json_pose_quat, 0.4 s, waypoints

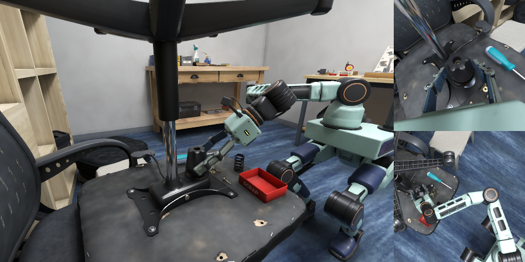R 704 -35 625, 69 -30 -66, -39 -92 0, 77. Base. Camera 942 390 886, -45 -83 -33, -88 47 0
{"arm": {"position": [0.704, -0.035, 0.625], "rotation": [0.084, 0.891, -0.183, 0.406], "gripper": 0.077}, "base": [0.000, 0.000, 0.000]}

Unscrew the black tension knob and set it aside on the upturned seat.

{"arm": {"position": [0.705, -0.034, 0.626], "rotation": [0.130, 0.870, -0.285, 0.382]}}
